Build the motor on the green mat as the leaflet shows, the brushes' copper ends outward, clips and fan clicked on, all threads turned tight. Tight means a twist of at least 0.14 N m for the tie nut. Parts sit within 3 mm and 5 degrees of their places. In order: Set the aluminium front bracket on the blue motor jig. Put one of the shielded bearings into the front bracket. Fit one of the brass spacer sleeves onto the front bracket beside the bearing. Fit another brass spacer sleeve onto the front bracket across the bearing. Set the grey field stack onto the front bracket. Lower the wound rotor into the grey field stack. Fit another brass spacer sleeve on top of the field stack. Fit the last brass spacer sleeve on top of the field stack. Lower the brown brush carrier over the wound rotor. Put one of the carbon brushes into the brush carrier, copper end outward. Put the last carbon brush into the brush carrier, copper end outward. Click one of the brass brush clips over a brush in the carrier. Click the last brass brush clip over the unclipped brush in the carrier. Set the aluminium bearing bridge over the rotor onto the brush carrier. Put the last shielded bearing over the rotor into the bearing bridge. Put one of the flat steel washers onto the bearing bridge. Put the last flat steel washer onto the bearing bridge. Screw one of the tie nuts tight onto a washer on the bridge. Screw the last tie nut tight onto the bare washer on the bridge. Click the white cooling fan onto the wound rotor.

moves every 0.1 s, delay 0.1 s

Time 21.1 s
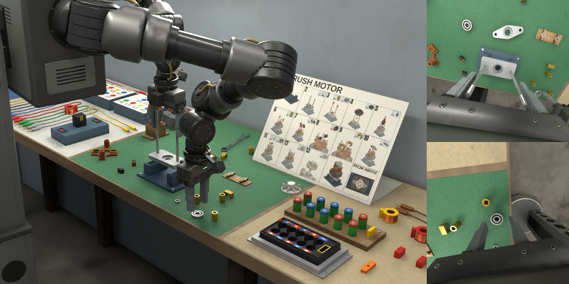C523 R490688586500600500440500420045e530585552 L467659642500600501573500431091e447561692

L498501498
hold
hold
hold
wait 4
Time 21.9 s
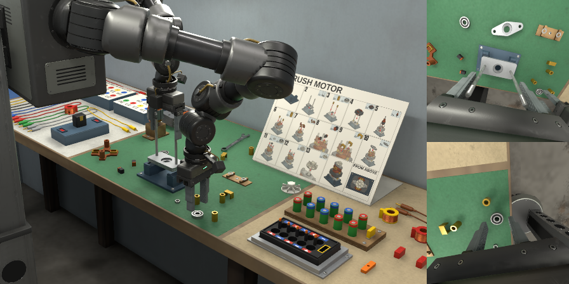C523 R490688586500600500440500420045e530585552 L467659641500600500572500430091e447563691

L500499500
L500500501
L500502501
L500503502
L500504502
L500504502
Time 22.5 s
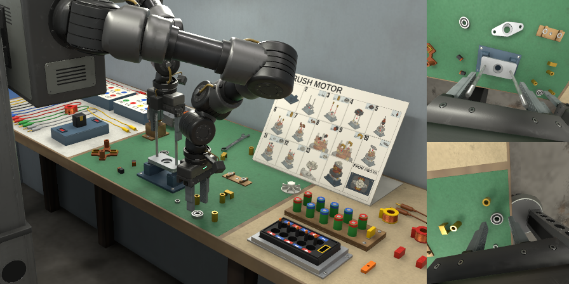C523 R490688586500600500440500420045e530585552 L467660641500600500572500430091e447563691

L500504501
L500504500
L500504499
L499503499
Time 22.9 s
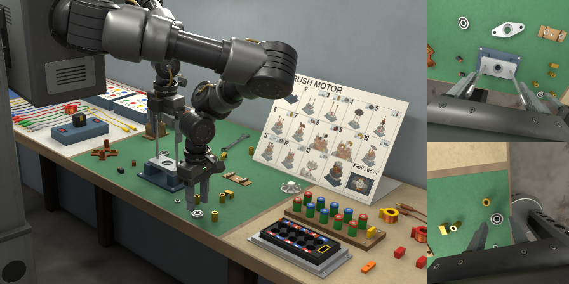C523 R490688586500600500440500420045e530585552 L467663642500600500572500430091e447565692

L499502500
L499501500500500500500
L500499500
hold
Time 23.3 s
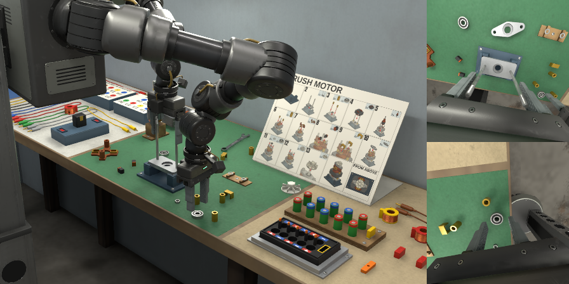C523 R490688586500600500440500420045e530585552 L467663642500600500572500430091e447565691

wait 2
L499499500
hold
L499500500500500500510
hold
